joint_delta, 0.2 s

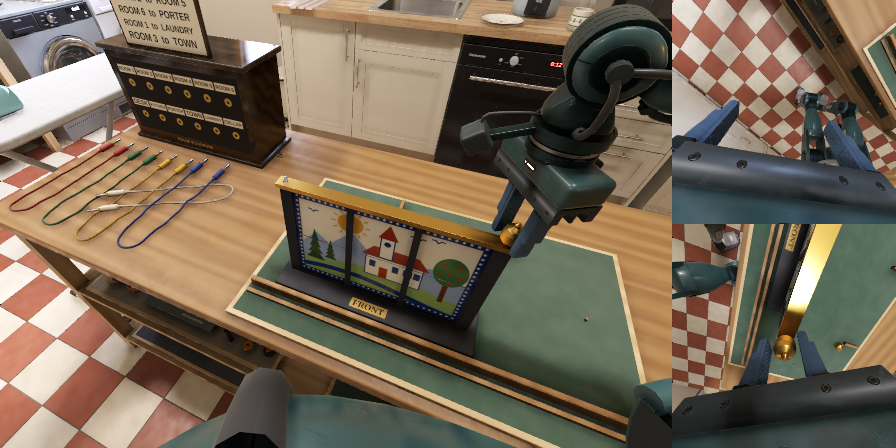R joints 111 73 -99 128 -78 95 -32, 339 -285 1041, 0 0 -100, 100 -5 0, 35. L joints 10 119 5 120 123 -89 28, 316 373 1135, 0 0 -100, 0 -100 0, 110. Torso joints 408. Base. Head -11 45. Camera 109 -16 1338, 69 -13 -71, -19 -98 0

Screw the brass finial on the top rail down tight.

R477506526501499505203500 B500500500 E501500
